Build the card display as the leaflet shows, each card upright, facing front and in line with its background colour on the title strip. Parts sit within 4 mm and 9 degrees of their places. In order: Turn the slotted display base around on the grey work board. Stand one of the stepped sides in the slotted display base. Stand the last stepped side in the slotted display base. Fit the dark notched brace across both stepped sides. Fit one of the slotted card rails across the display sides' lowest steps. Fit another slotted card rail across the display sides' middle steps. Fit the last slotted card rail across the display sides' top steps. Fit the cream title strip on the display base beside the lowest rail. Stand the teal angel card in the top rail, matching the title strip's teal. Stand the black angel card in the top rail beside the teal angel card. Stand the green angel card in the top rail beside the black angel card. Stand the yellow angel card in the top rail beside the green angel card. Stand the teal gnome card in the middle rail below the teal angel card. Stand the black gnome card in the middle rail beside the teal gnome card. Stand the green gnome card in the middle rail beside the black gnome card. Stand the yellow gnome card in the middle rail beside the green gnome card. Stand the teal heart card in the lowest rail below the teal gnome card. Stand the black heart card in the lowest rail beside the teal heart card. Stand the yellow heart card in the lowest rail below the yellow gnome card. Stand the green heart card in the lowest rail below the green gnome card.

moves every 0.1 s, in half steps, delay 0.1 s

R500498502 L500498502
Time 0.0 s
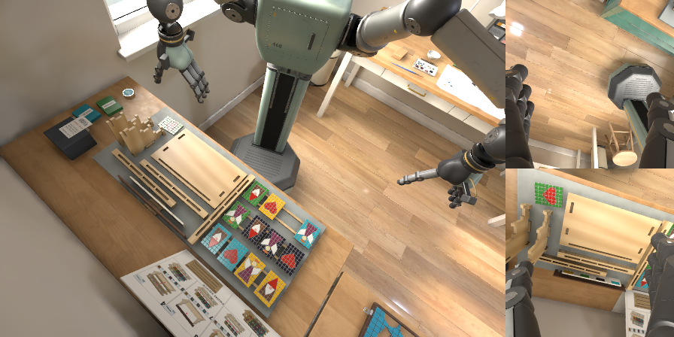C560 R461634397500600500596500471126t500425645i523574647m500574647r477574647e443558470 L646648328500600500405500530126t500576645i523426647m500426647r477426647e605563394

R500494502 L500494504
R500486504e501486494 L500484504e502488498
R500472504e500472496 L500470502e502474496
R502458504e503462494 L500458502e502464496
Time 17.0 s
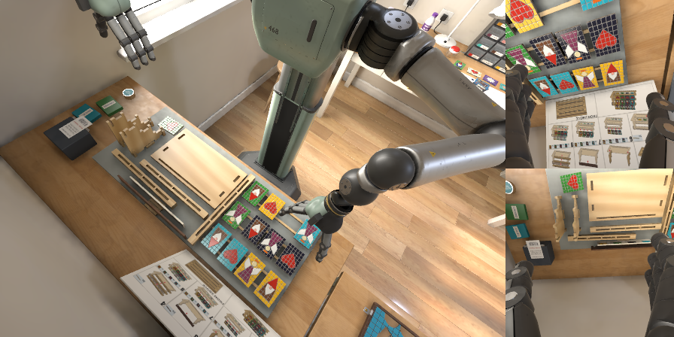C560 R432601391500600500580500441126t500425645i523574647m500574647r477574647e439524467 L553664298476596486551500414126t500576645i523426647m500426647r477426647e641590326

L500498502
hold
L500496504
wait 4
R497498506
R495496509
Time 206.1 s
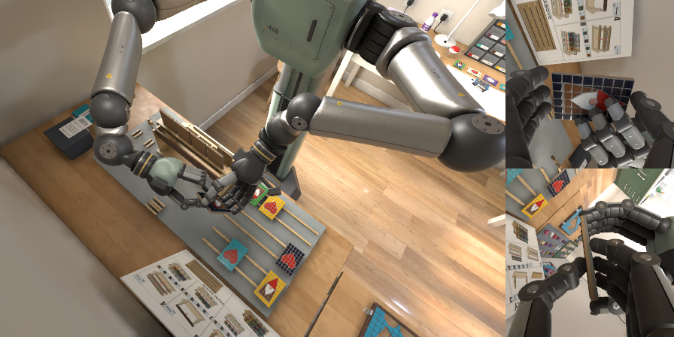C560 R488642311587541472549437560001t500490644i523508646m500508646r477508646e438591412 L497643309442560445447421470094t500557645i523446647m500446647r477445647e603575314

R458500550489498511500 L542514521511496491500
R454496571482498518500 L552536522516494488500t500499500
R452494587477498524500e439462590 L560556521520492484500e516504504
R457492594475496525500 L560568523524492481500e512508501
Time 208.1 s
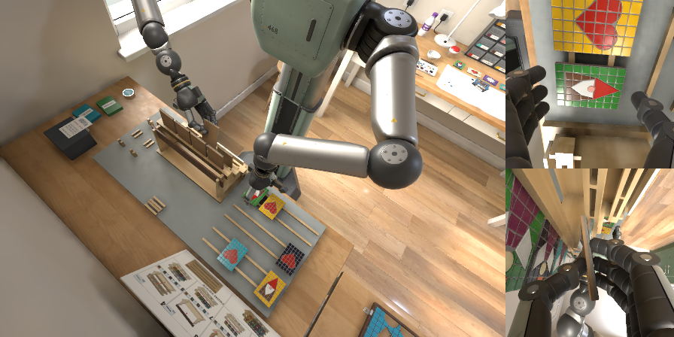C560 R479670384552562441554529579001t500490644i523508646m500508646r477508646e416589489 L527706347501600501438501421095t500557645i523445647m500444647r477444647e583598315

R504526500
R502510498500500502500
hold
hold
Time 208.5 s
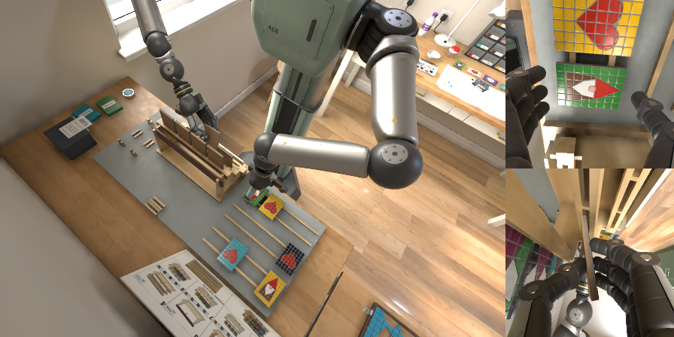C560 R480675384552562441554530578001t500490644i523508646m500508646r477508646e416592487 L527706347501600501438501421095t500557645i523445647m500444647r477444647e583598315

hold
hold
hold
R504496498 L504500498
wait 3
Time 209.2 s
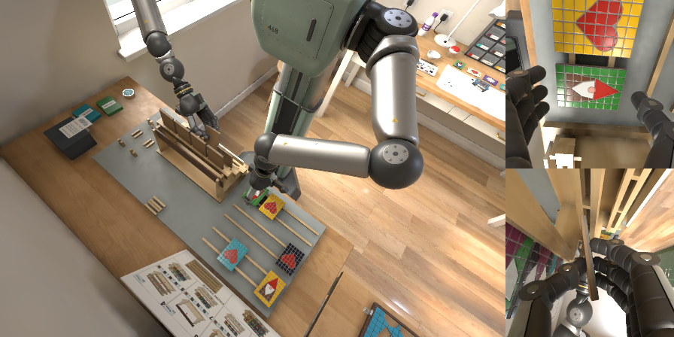C560 R480675383551562441554530578001t500490644i523508646m500508646r477508646e416592486 L528706347501600501438501421095t500557645i523445647m500444647r477444647e583598315

R504502500502500502500 L502504502
R504506498504498502500 L502512502
R504508498 L502524500502500500500
R504508500 L502530500
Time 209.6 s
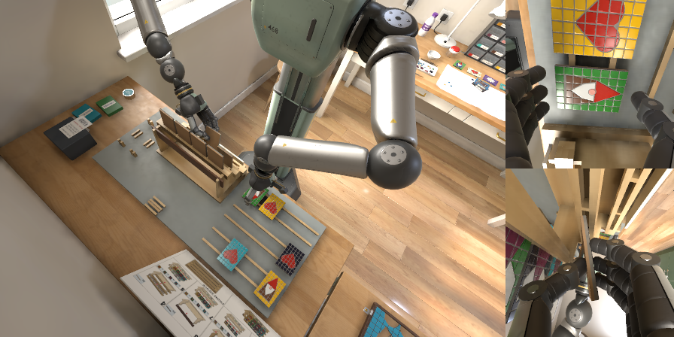C560 R480676383551563442553529579001t500490644i523508646m500508646r477508646e415592485 L528708347501600501438501421095t500557645i523445647m500444647r477444647e583599316

R503504506 L502524502
R501500510502498500500 L504514502t500498500i500502500m500502500r500502500
R500500502512498499500 L502506502500500502500t500495500i500505500m500505500r500505500
R501500492524498499500 L502504500
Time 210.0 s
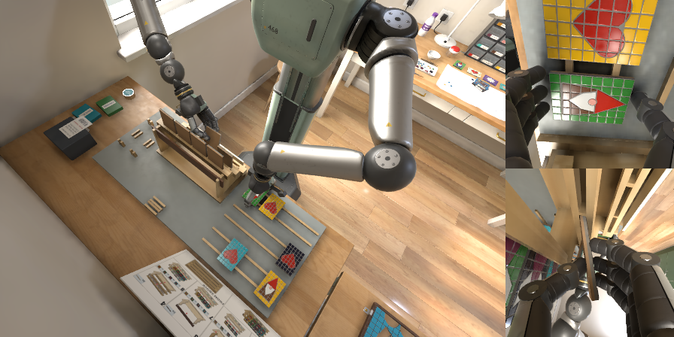C560 R480677384552564444553528580001t500490644i523508646m500508646r477508646e415592485 L528713347501600501438502421094t500557645i523445647m500445647r477445647e583602316

R502502486522504501500 Lt500496500i500505500m500505500r500505500
R502504486514510502500t500523487i500485493 Lt500497500i500505500m500505500r500505500
Lt500502500i500501500m500505500r500501500
Lt500491501i500505500m500505500r500505500
